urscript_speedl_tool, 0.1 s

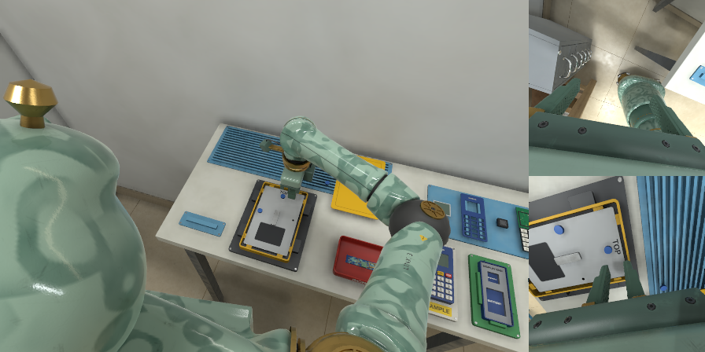R 68 698 456, 0 100 -1, 31 1 95, 22. L -440 619 390, 0 100 0, 99 0 -14, 110. Base. Camera 751, -1 81 59, 100 1 0

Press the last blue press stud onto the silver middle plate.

speedl(in_tool([-0.152, 0.155, 0.010, 0.00, 0.00, 0.00]), a=5) # right
rq_move(203) # right
speedl(in_tool([0.000, 0.000, 0.000, 0.00, 0.00, 0.00]), a=5) # left
rq_move(0) # left
set_base([0.000, 0.000, 0.00])
